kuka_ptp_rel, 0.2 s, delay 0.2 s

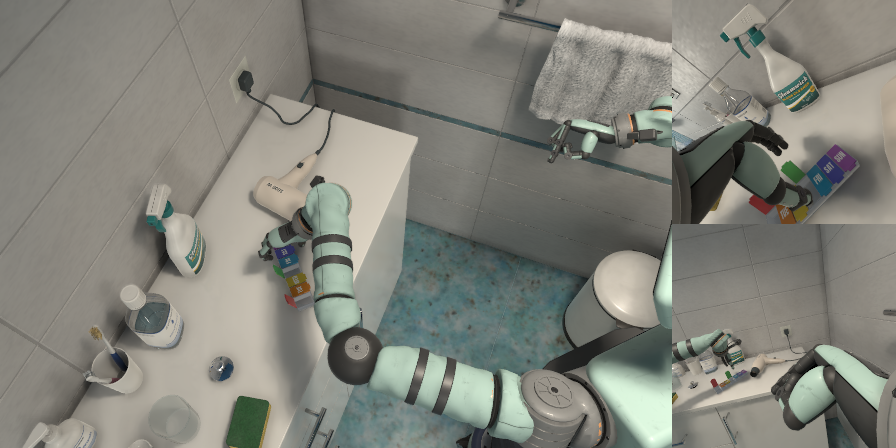R joints 71 61 -28 120 -110 57 -121, 488 -34 260, -19 84 -51, 96 28 10, 0, tips 18 37 68, 15 39 104, 5 37 63. L joints 85 74 -66 76 -163 117 -115, 619 486 98, 11 1 -99, -10 -99 -2, 57, tips 13 -4 105, 18 -74 106, 3 -74 105. Torso joints 171. Camera 29 556 1195, 47 -15 -87, -40 -91 -6

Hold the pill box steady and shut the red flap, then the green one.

R: PTP_REL {A1 -0.03, A2 0.02, A3 0.01, A4 0.07, A5 -0.04, A6 -0.01, A7 0.06}
R: SET_index({index_x -0.8, index_y -1.0, index_z 0.6})
L: PTP_REL {A1 2.25, A2 -3.33, A3 -4.22, A4 -5.33, A5 1.93, A6 -0.91, A7 -0.56}
L: GRIP(57.1)
